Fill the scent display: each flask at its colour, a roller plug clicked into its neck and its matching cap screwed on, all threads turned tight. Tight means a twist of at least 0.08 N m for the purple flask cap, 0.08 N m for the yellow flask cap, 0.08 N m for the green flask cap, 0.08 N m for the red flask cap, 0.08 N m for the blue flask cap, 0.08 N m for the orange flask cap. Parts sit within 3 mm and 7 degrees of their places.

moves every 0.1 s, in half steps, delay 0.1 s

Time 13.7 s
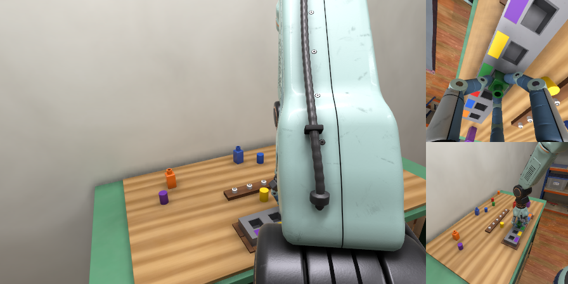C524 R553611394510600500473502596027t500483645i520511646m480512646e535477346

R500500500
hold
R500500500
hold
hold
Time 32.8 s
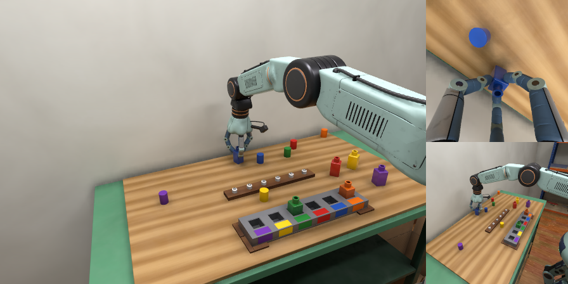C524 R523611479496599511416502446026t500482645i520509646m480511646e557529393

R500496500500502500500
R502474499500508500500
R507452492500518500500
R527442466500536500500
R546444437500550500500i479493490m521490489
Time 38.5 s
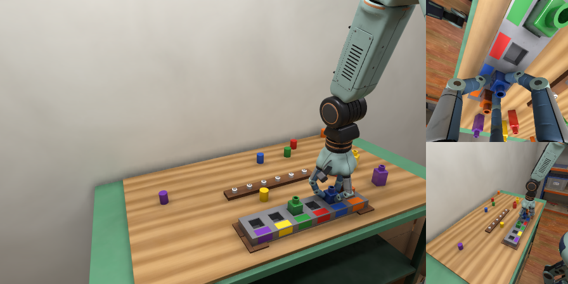C524 R581609403507599508471494595042t500474646i526514646m472515646e582469358

R502460501500502500500t500491501m497503500
R520448510499506502500i500501500
R556446530497510503500
R586458547494514505500
R600478556494518505500
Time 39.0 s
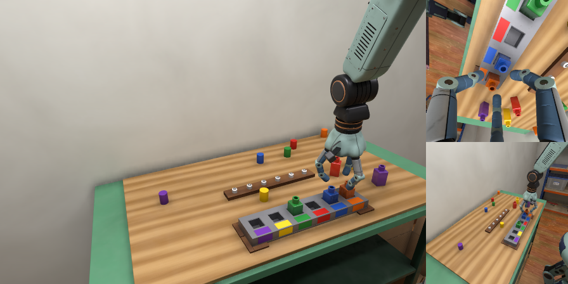C524 R591597408504600506477495597054t500466647i530518646m469518646e588465352

R605494559497518503500
R606500557497516503500
R606502557495516503500
R606506557496518501500
R595512552498516501500
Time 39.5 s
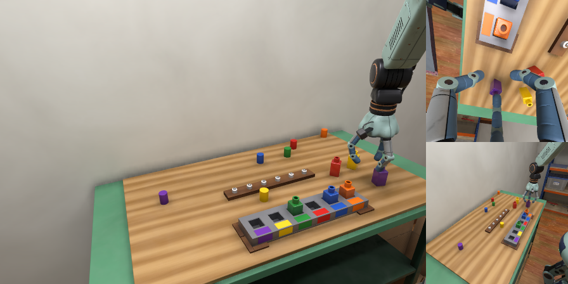C524 R620597424501600501494499600054t500466647i530518646m469518646e602473363

R572520539498512501500
R545522524498508499500
R520514510500504500500
hold
hold
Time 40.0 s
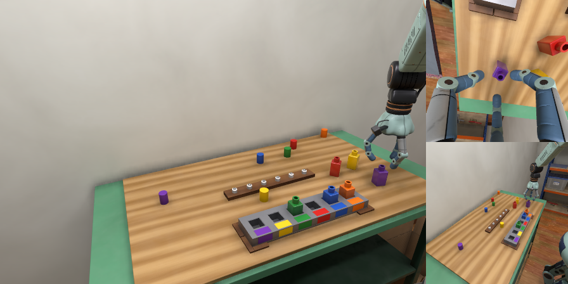C524 R631600430499600500500500600054t500466647i530518646m469518646e608479370

hold
R496524507501490498500t500505500i496498500m504498500
R493548510501482498500
R493550508501486498500t500505500m504498500
R497538503t500505500i496498500m504498500
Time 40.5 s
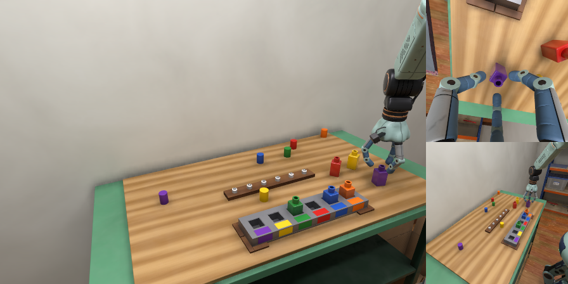C524 R630608431501600500492500600046t500470647i527516646m473516646e609483374

R498522499t500505500i496498500m504498500
R501510498t500505500m504498500
R500502500t500505500i497498500m504498500
Rt500505500i497498500m504498500
Rt500505500i497498500m504498500
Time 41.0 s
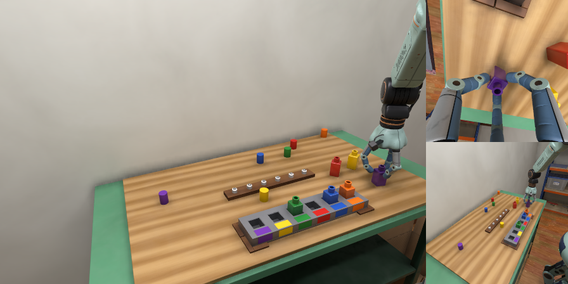C524 R630611431501600500491500600034t500478647i523513646m478513646e609485375

R500500500t500505500i496498500m501499500
Rt500503498i496498498m504497498
Rt500508496i488493495m512493495
Rt500513493i482489490m520489490
Rt500514493i481489490m521489489
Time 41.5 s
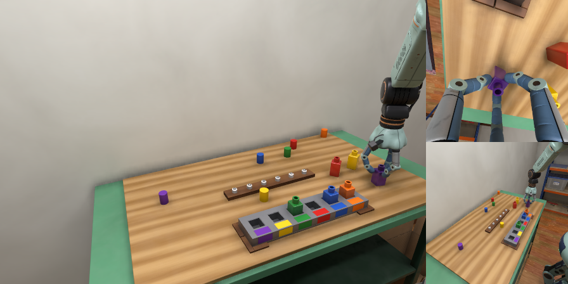C524 R630611431501600500491500600028t500481646i521511646m480511646e609485375

R500500500i481491490
Rm519490490
R500496500
R500476500
R497450497500498500500
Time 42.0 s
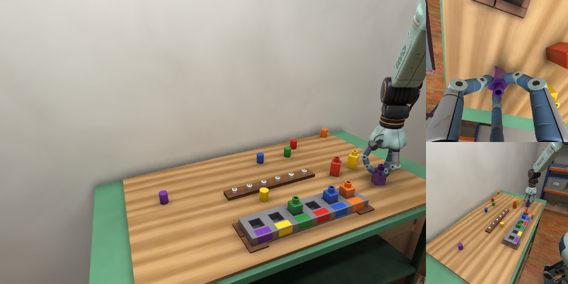C524 R630609431501600500491500600027t500482645i520511645m480511646e609484374

R482424490500496500500
R462412482500494500500
R437426473500494500500
R415450462500494500500i480492491m520491490
R404476458499494502500
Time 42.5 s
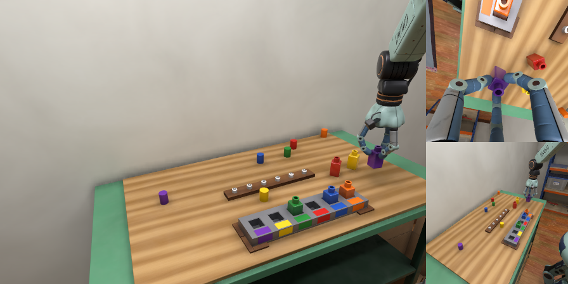C524 R616590425501600501486499599026t500482645i520511645m480511646e600471361

R400492457498494501500
R397498454498494501500
R397500454499494502500
R399500455499494502500
R399500455499494502500
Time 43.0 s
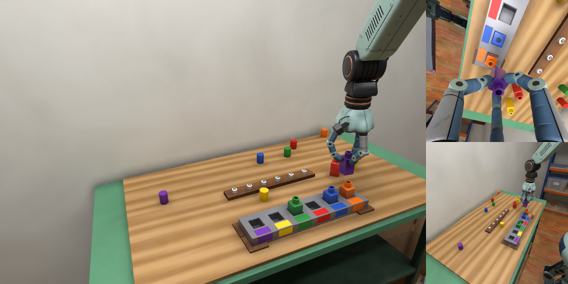C524 R589589413501600501481500598026t500483645i520511646m480511646e588465351

R399500455499494502500t500511495i480492490m521492490
R397500454499494502500
R396500456499494502500
R396500456499494502500
R399500455499494502500
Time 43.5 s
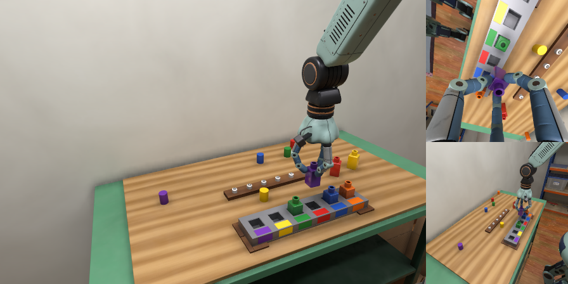C524 R561589400501600501475500597026t500483645i520511646m480511646e579463344

R397500454499494502500
R395500453499494502500
R396506456499494502500
R402522458499494502500i479493489
R411538463499494502500
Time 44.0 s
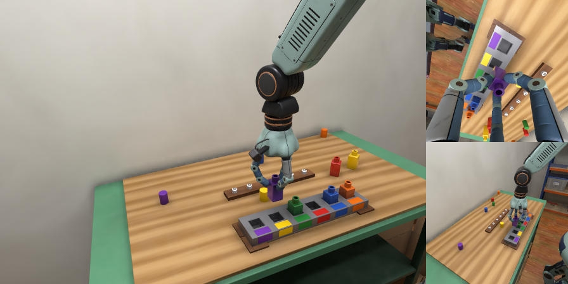C524 R534591388501600501470499595026t500483645i520511646m480511646e569464342

R442550476498494501500
R474552490
R492534498499498502500i479493490m522493489
hold
hold
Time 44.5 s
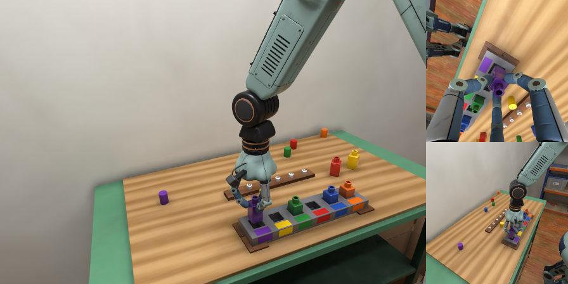C524 R526601385501600500467500594026t500483645i520512645m480512646e561468347

hold
hold
R501502498504506499500
R502504492509510499500
R502506492508508500500
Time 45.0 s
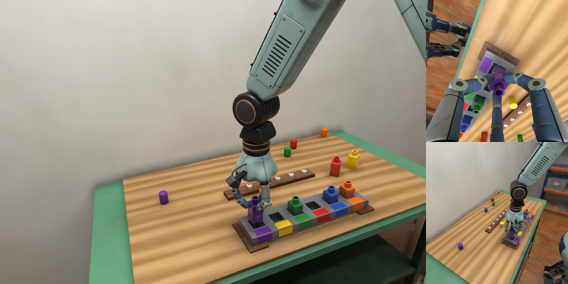C524 R526601384501600504470497595026t500483645i520512646m480512646e561468346

R501508496504504499500
R500510500t500509496i478493489
R500510500
R500510500
R501510498
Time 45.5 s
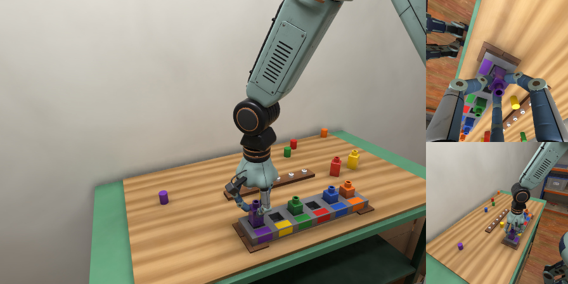C524 R527604384502600506472495596026t500483645i520512646m480512646e559469346

R500510500
R500510500
R500512500
R500512500
R500510500
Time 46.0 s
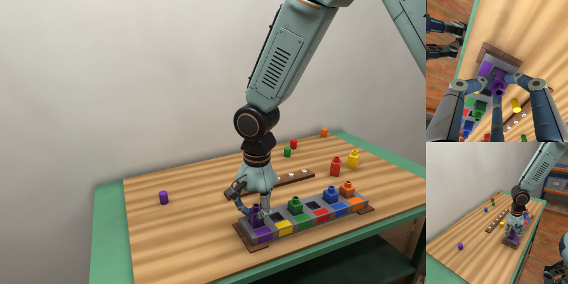C524 R527607384502600506472495596026t500483645i520512646m480512646e558470348

R498510499
R498510499
R500510500
R501510498
R499510498
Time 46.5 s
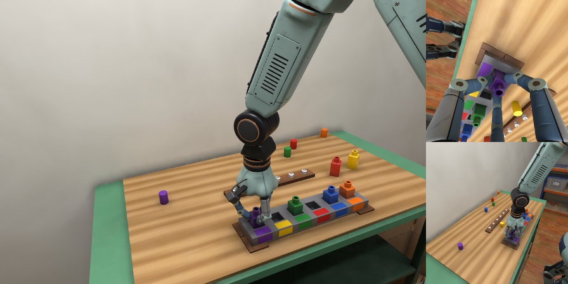C524 R527610384502600506472495596026t500483645i520512646m480512646e556472350

R498510499t500508497i478494489
R498512499
R500500500
hold
R498500499
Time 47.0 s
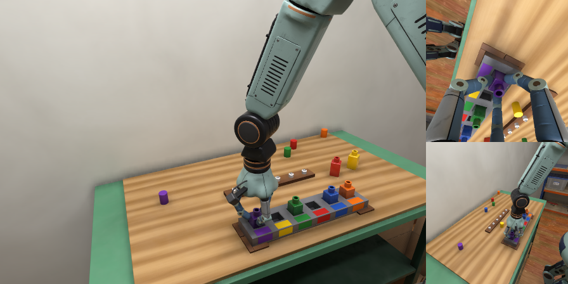C524 R527610384502600506472495596027t500483645i519512645m479513646e556472350

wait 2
Rt500507497
Rt500506497i483494492m518493491
Rt500502499i493498497m508498497
Rt500499500i501500500m499500500
R500498500t500497500i502502500m498501500
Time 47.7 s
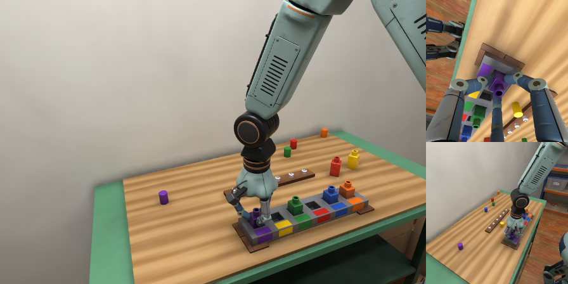C524 R527610384502600506472495596028t500483645i520512645m479513646e556472350

R500496500t500495500i504502500m496502500
R500492500t500484500i511507500m490506500
R500484500t500485501i511506501m490506500
R502468501i506503501m495503500
R507450504498498499500
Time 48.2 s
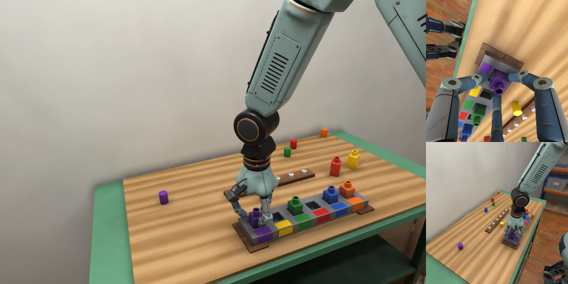C524 R527607384502600506472495596054t500467646i530518646m469518646e558470348

R536446526498492499500
R568454552498488499500
R588472567498486499500
R594490570498486499500
R593498572499486498500
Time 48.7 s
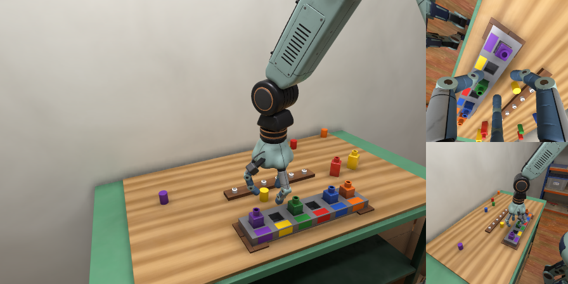C524 R542596395501600504463497593055t500465646i530518646m469518646e571466347

R595500573499486498500
R597502573501486498500
R597502571501484498500
R596502571499484498500
R596502571499486498500
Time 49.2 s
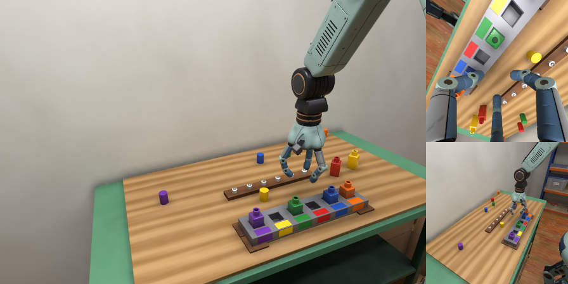C524 R567596414500600503450498587055t500465646i530518646m469518646e580469357

R595502573499486498500
R595502573501486498500
R596502571500486500500
R596500571498486499500
R596502571499486498500
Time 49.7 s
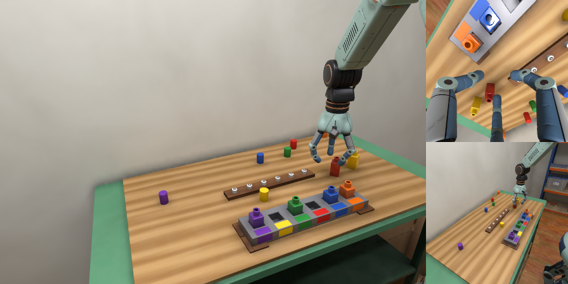C524 R593596433499600501439499579055t500465646i530518646m469518646e592477369

R596502571501486498500
R594504570500486500500
R592508570500486500500
R573518556501488498500
R549524538501492498500
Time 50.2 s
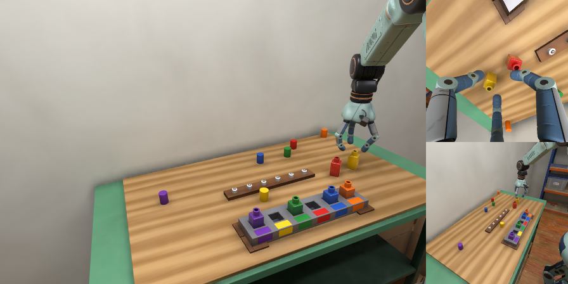C524 R619598452499600499429500570055t500465646i530518646m469518646e604491381

R524516518
R507506504
R500500500
hold
R498502501t500504500i497498500m503498500
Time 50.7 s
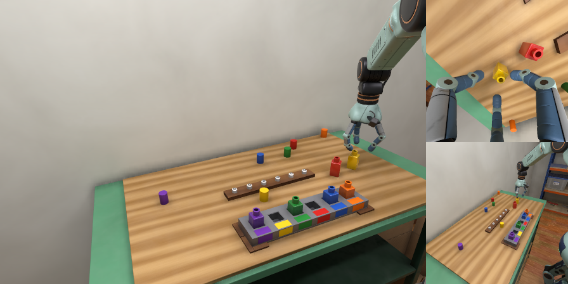C524 R623600456500600500427500569055t500465646i530518646m469518646e606494383

R494522506500498500500
R488544511t500504500i497498500m503498500
R489548509t500504500i497498500m503498500
R495536503t500504500i497498500m503498500
R501522498t500504500i497498500m503498500
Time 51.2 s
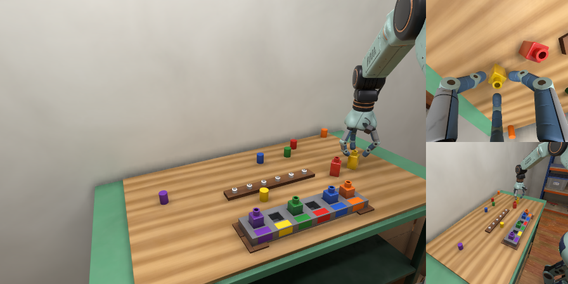C524 R621609458500600499427500568045t500471646i527516646m473516646e605499387

R502510501t500504500i497498500m503498500
R500504500t500504500i497498500m503498500
Rt500504500i497498500m503498500
Rt500504500i497498500m503498500
Rt500504500i497498500m503498500
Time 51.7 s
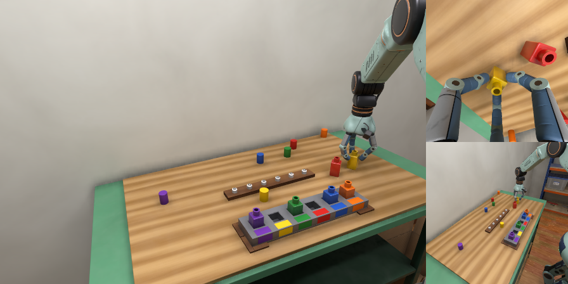C524 R621611457500600500427500568034t500477646i522513646m477513646e605500387

Rt500504500i501500500m503498500
Rt500504498i494497498m506497498
Rt500509496i486493494m513493494
Rt500514493i479488489m520489490
Rm519490490
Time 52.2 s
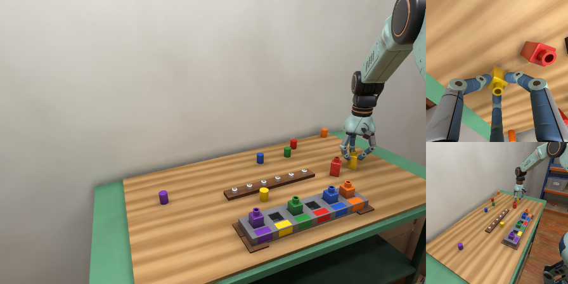C524 R621611457500600500427500568028t500481645i520511646m479511646e605500387

Rt500512494i481491490
R500498500
R500476500i481493491
R497450497500502500500
R487422488501508498500
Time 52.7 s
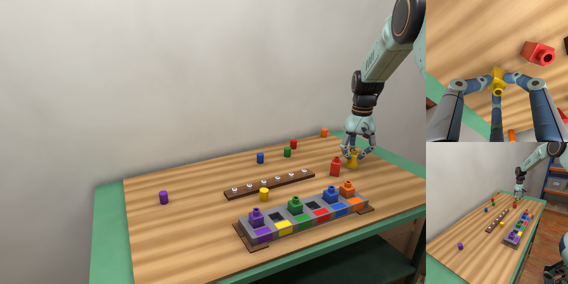C524 R621607457500600500427500568026t500482645i519510645m479511646e605497385

R472404475500512500500
R448416457500512500500
R427442438500512500500t500511495m520492490
R413472428500514500500
R410490425499514502500
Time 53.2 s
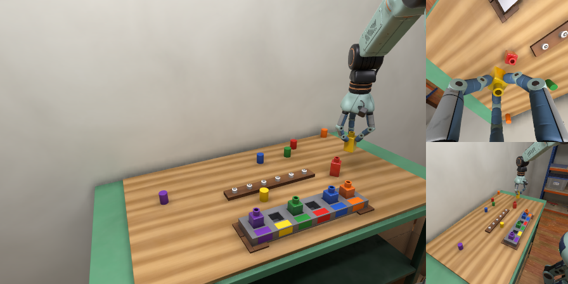C524 R608588446501600501435500576026t500482645i520510645m479511646e596479371

R408500424499512502500
R410500425499512502500
R410500425498514501500t500510495i480494491
R410500425498514501500
R409500422499512502500
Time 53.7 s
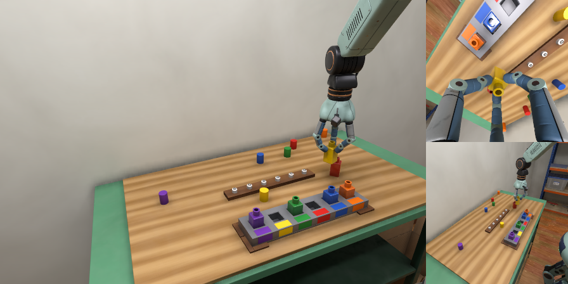C524 R584588426501600500445500584026t500482645i519510645m479511646e585469358

R409500422499512502500
R409500422499512502500
R408500424499514502500
R408502424498514501500
R408506424498512501500
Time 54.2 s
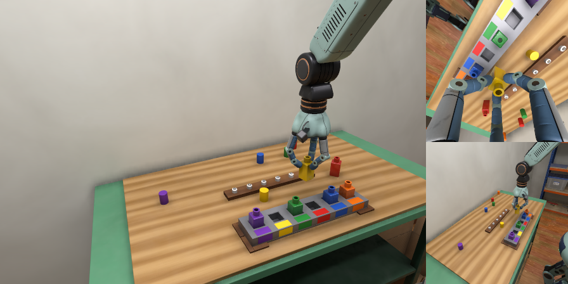C524 R559588405501600501456499590026t500483645i519511645m479511646e577463345

R415526428499512502500
R423548437499512502500
R448560459499510502500i479495490m521492489
R476558482499508502500
R495538496
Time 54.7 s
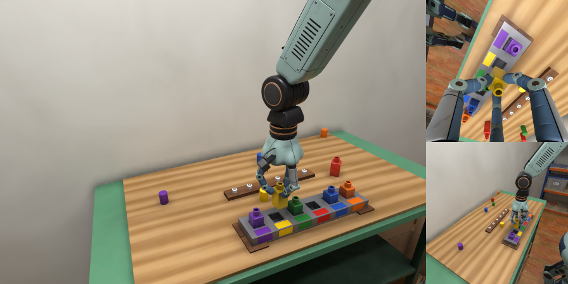C524 R541598389501600501465500594026t500483645i519511645m479512646e568466347

R500514500
R500500500499500502500
hold
hold
hold
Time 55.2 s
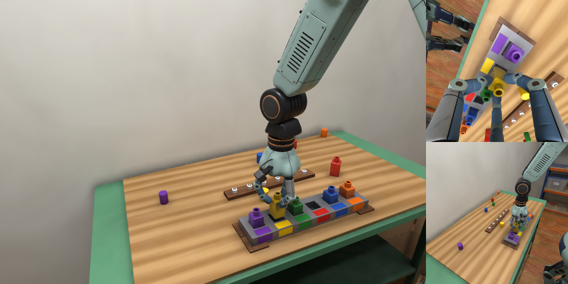C524 R540602389500600500467500594026t500483644i519511645m479512646e567467348

R500504500504504499500t500509496m522492489
R498506499508508500500
R499508498506506502500
R498508499
R500510500
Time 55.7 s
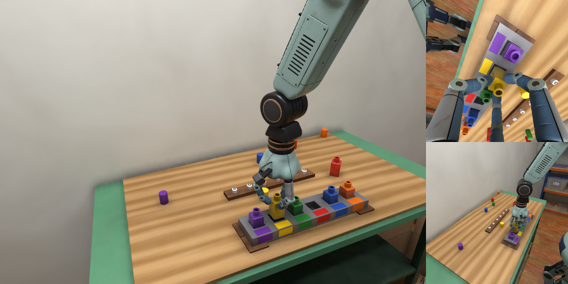C524 R540603389500600504470496595026t500483645i519511645m479512646e567467348

R500512500
R500512500t500508497m522493489
R500510500
R500510500
R500510500
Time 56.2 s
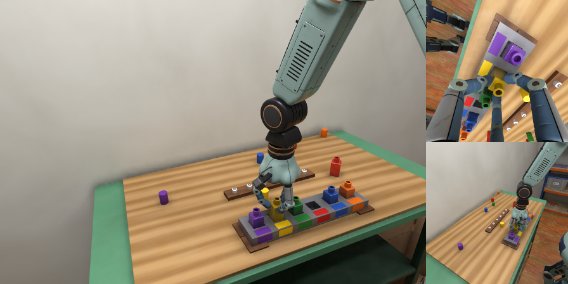C524 R540606389500600504470496595026t500483645i519511645m479512646e565469350

R500510500
R500510500
R500510500
R500510500
R500510500
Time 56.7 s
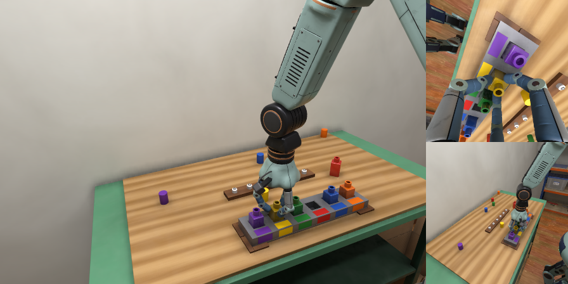C524 R540609389500600504470496595026t500483645i519511645m479512646e564470352

R500510500
R500512500t500507497i478494489m522493489
R500500500i479495490
hold
hold
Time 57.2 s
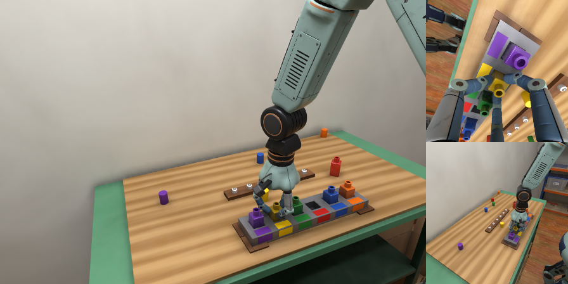C524 R540610389499600504470496595026t500483645i519511645m479512645e564471353

hold
Rt500506497
hold
Ri481493491m520492490
Rt500503499i490498496m511497496
R501498498t500500501i500501500m500501500
Rt500498500i502501500m498501500
R500498500t500496500i503502500m497502500
R500494500t500485500i510506500m491506500
